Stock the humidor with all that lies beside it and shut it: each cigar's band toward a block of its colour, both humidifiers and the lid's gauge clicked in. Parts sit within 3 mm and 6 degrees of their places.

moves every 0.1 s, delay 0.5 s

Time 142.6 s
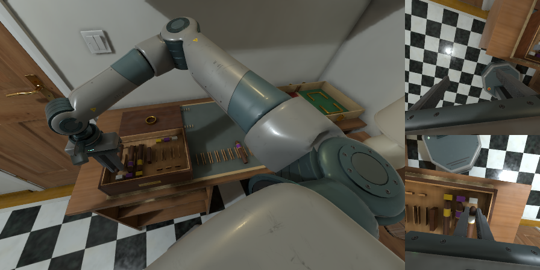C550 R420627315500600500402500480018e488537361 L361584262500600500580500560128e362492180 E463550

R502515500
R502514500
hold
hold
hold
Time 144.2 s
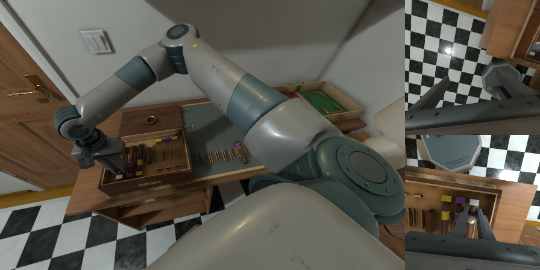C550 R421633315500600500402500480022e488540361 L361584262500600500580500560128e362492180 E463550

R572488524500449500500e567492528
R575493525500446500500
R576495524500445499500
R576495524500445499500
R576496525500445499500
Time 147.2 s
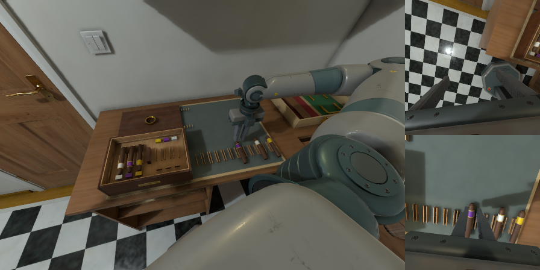C550 R542636357500600500598500521022e625552343 L360584262500600500580500560128e361492181 E463550

hold
R500511499
R499522498
R499528498
R499524499
R500515499
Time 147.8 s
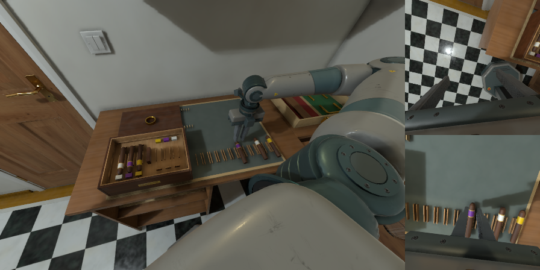C550 R542636356500600500598500521022e625552343 L360584262500600500580500560128e361492181 E463550

hold
hold
hold
hold
R500499500500500500497
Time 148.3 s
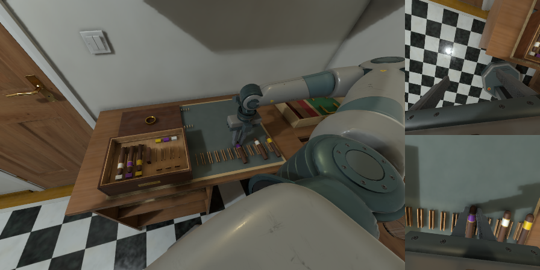C550 R542644356500600500598500521022e623553345 L360584262500600500580500560128e361492180 E463550

R500499500500500500496
R500499499500500500497
R500499499
R500497499
R499486499
R494473498
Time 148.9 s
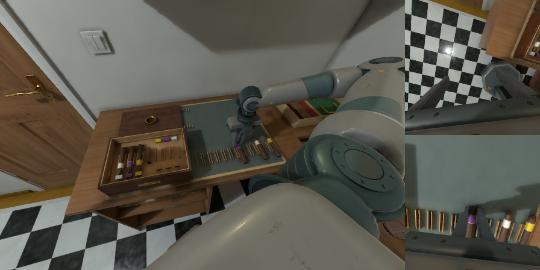C550 R542645356500600500598500521019e623553345 L360584262500600500580500560128e361492181 E463550

R474467496e481489519 Le500499502
R453467493e459483538
R434471492e436478554
R425473491e421476557
R422475489e415476552 Le499501501
R421475488e412476545
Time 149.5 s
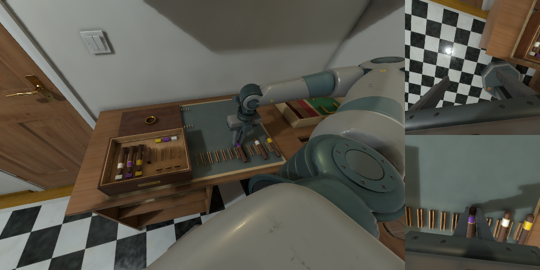C550 R541642356500600500598500521018e623553345 L360584262500600500580500560128e361492180 E463550

R422475488e412477536
R421474489e411477528
R420481489e411482522
R419488489e411489516
R420499489e411496510
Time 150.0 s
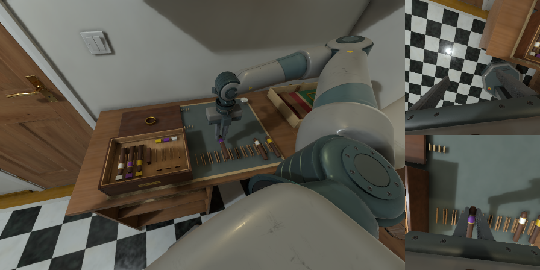C550 R517631354501600500598499521018e599545364 L360585262500600500580500560128e361492181 E463550

R425508489e418502505
R441515491
R460518494
R481514497
R493508499
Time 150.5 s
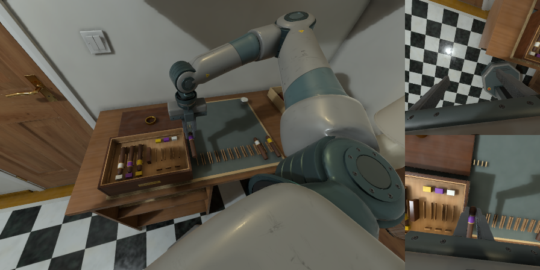C550 R484621350501600500598499521018e562536376 L360584262500600500580500560128e361492180 E463550

hold
hold
hold
hold
hold
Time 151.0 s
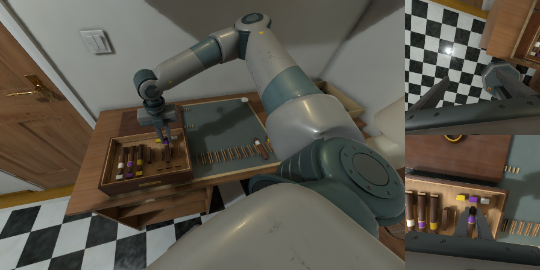C550 R461626346501600500598499521018e537538377 L361584262500600500580500560128e362492180 E463550

R502499500
R503499500
hold
hold
hold
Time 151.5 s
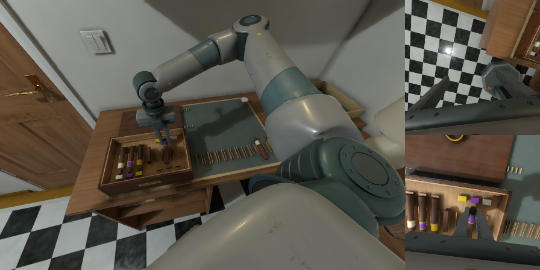C550 R460627346500600500598500521018e536539377 L361584262500600500580500560128e361492180 E463550

hold
R501506500500501500500
R502512500
R502516500
R501514500
hold
R501504499
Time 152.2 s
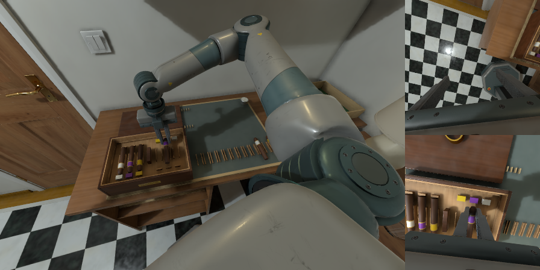C550 R461627346500600500598500521018e537539377 L361584262500600500580500560128e361492180 E463550

hold
hold
hold
R501499500500500500504
hold
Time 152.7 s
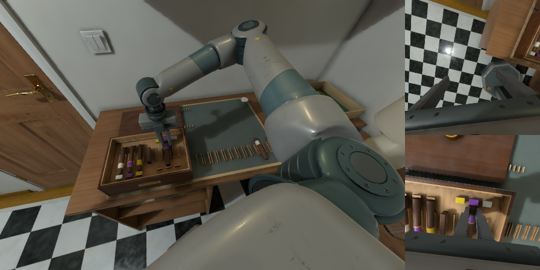C550 R461632346500600500598500520018e536542378 L361584262500600500580500560128e361492180 E463550

R501497500
R501485500
R505471500
R522461502
R542461505e548477499
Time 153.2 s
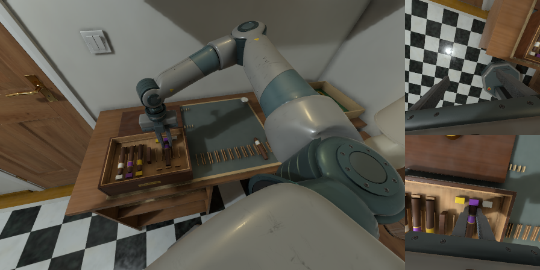C550 R461633346500600500598500520022e536542378 L361584262500600500580500560128e361492180 E463550

R563472508e567485497
R575484510e581494494
R581497511e585505489
R582504511e588512483
R582509511e590517477
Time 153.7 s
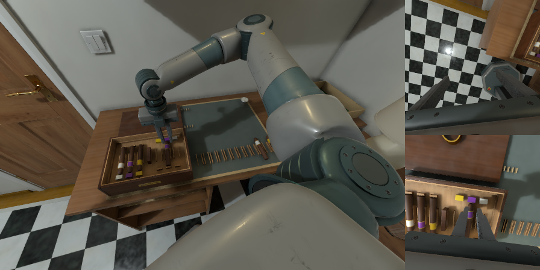C550 R464624347500600500598500520022e539538377 L361584262500600500580500560128e362492180 E463550

R581512510e590519470
R581513510e587521463
R581514510
R581513510
R581514510
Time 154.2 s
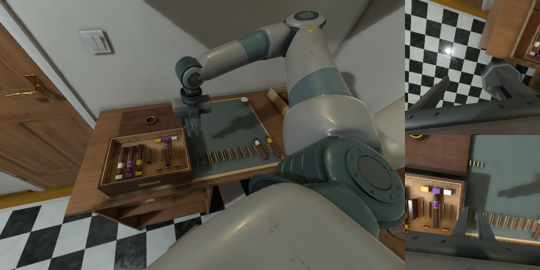C550 R494619351500600500598500520022e571536374 L360584262500600500580500560128e361492180 E463550

R581513510
R581513510e565527429
R579513510e557527429
R574514509e547524433
R558516507500499499500e531517450
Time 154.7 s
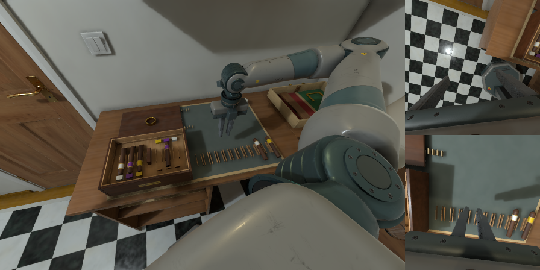C550 R527626356499600500598501520022e608546358 L360585262500600500580500560128e360493180 E463550

R539518504
R519514502
R507508501501500499500
R502502500
hold
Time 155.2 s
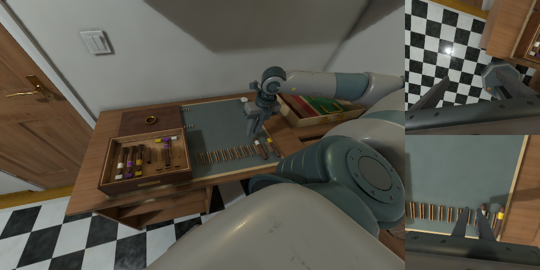C550 R559631361499600500598501520022e635556329 L360584262500600500580500560128e360492181 E463550

hold
hold
hold
R498499499
hold
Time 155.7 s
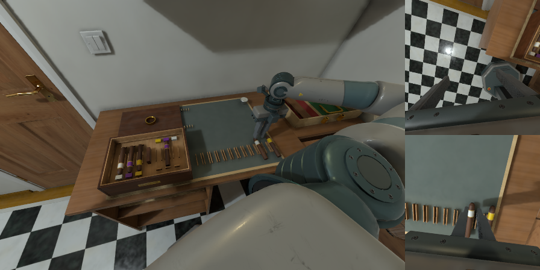C550 R566636362500600500598500521022e640558320 L360584262500600500580500560128e361492181 E463550

hold
hold
hold
R500510499
R500521499
R500527499
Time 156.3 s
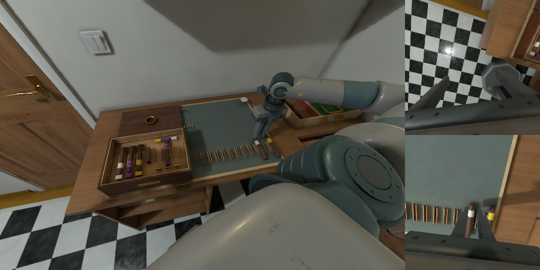C550 R566636362500600500598500521022e640558321 L360584262500600500580500560128e361492181 E463550

R500524498
R500515499
hold
R500501499
hold
hold
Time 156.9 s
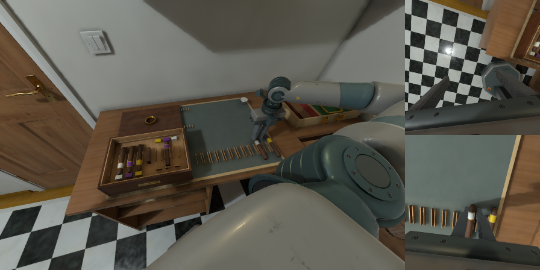C550 R566641362500600500598500521022e639558322 L360584262500600500580500560128e361492181 E463550

R500499499500500500497
R500499499500500500496
R500499499500500500497
hold
R500493499
R499482499
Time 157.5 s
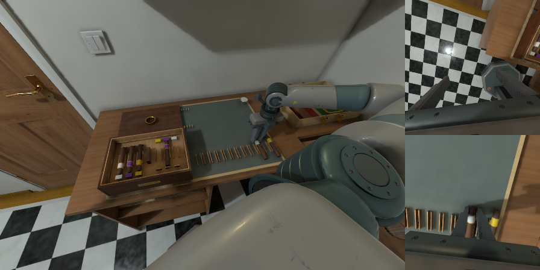C550 R566645362500600500598500521022e639557323 L360584262500600500580500560128e361492181 E463550

R487473497
R468471495
R448475492
R435479491
R428482490
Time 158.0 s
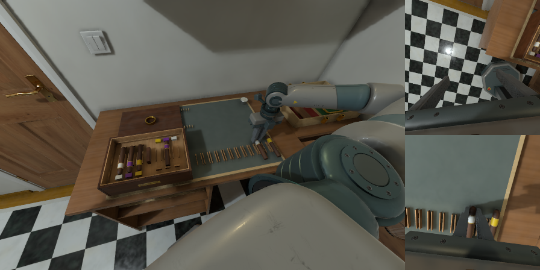C550 R566644361500600500598500521018e639557323 L360584262500600500580500560128e361492181 E463550

R426483489e440478567 Le500500502
R425483488e433476565
R426483488500500501500e428474559
R425483488e423475554
R426484489e421476547
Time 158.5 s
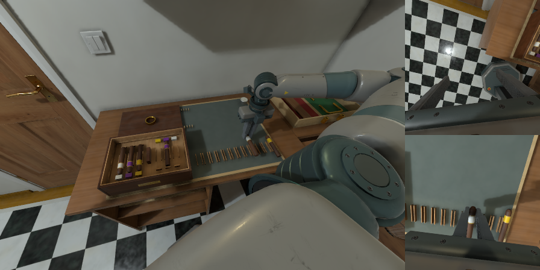C550 R549634360501600500598499521018e632554334 L360584262500600500580500560128e360492181 E463550

R425483489e418478541
R425484489e417480534
R425484488e415481527
R425487488e417484521
R426490489e419488515
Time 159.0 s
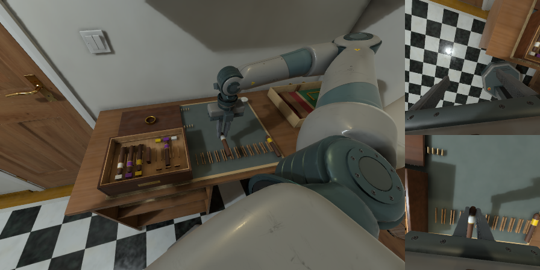C550 R518627355501600500598499520018e604544360 L360584262500600500580500560128e361492180 E463550

R428496489e421494510
R442506491e435503506
R464518494e459511504
R484521497e479512502
R497515499
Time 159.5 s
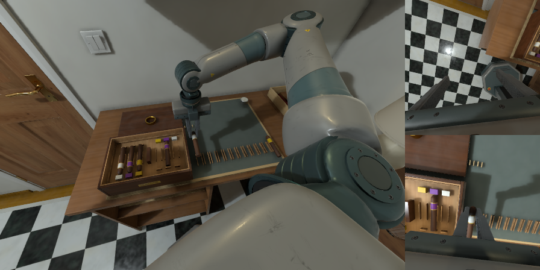C550 R488622351501600500598499520018e570536374 L360584262500600500580500560128e361492180 E463550

hold
hold
hold
hold
hold
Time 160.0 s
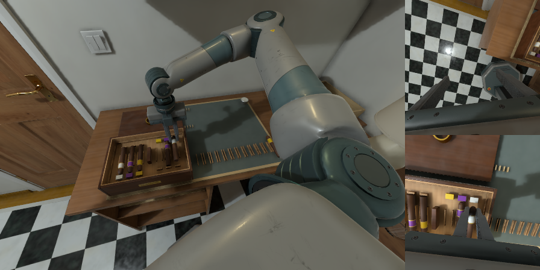C550 R469626348501600500598499521018e546536377 L361584262500600500580500560128e362492180 E463550

hold
R502500500
hold
hold
hold
R502506499
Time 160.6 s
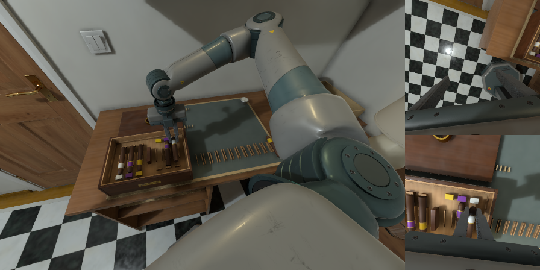C550 R469627348500600500598500521018e546537377 L361584262500600500580500560128e361492180 E463550

R502512499
R502515499
R501513500
R501509500
hold
hold
